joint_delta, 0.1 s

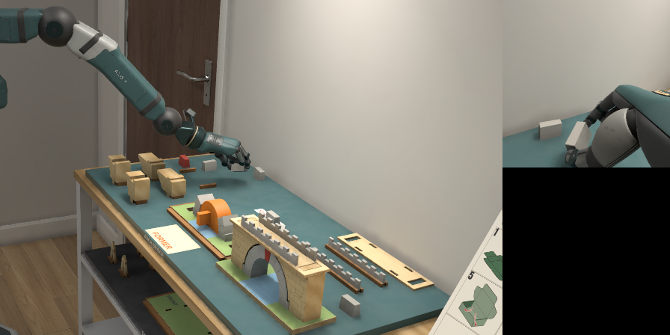R joints -65 78 58 -18 40, 372 747 71, -15 60 -79, 81 53 25, 22, tips 15 19 125, 15 71 126, 6 43 68. Torso joints 731. Base. Camera 1908 -200 732, -79 51 -35, 52 85 7

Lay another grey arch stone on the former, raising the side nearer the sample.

R503475509529343485t500506499i500496499m500500500 B500500500
